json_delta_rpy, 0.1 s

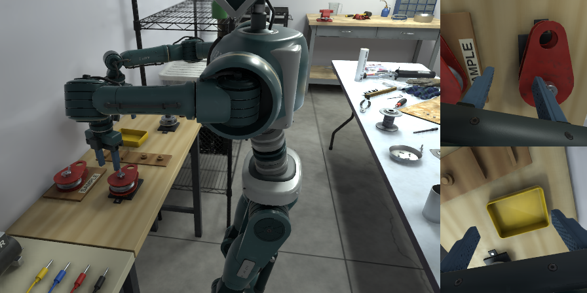R 562 -241 143, 0 0 -100, 99 -16 0, 100. L 487 33 87, -1 0 -100, -96 28 1, 54. Base. Camera -27 864 669, 15 -86 -49, -98 -17 0

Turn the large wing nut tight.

{"left": {"position": {"x": -12.9, "y": 3.5, "z": 0.3}, "rotation": {"roll": 0.1, "pitch": -0.2, "yaw": 3.8}}}
